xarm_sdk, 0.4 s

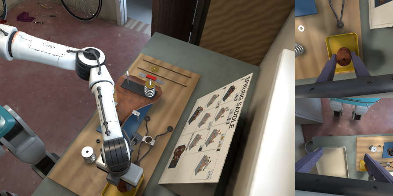R 342 -6 389, 0 0 -100, 0 100 0, 128. L 557 239 69, 0 0 -100, 98 19 0, 44. Base. Camera 746 100 870, -34 47 -81, 79 61 2
right.set_servo_cartesian([342.2, -6.3, 388.9, 180.0, 0.0, -180.0])
right.set_gripper_position(850)
left.set_servo_cartesian([557.3, 238.6, 68.6, -179.9, 0.0, 101.1])
left.set_gripper_position(292)
base.move(0.0, 0.0, 0.0)

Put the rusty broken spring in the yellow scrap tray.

right.set_servo_cartesian([342.1, -6.1, 388.8, 180.0, 0.0, -180.0])
left.set_servo_cartesian([557.2, 238.5, 63.5, -180.1, 0.2, 101.0])
left.set_gripper_position(398)
base.move(-0.2, 0.0, 0.0)
